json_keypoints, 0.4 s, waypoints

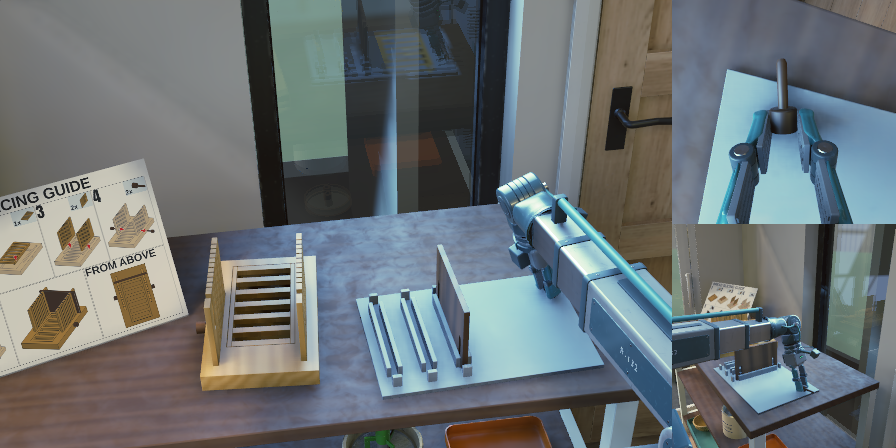R 84 -629 27, -29 -10 -95, -33 95 0, 21. Base. Camera 591 770 1208, -7 -81 -58, -99 12 -4
{"arm": {"points": [119.4, -617.2, 141.2, 90.9, -648.4, 27.1, 77.7, -610.0, 27.1]}, "base": [0.0, 0.0, 0.000]}

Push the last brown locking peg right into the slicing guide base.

{"arm": {"points": [173.4, -598.9, 221.6, 155.1, -632.4, 107.4, 140.7, -618.6, 107.4]}}
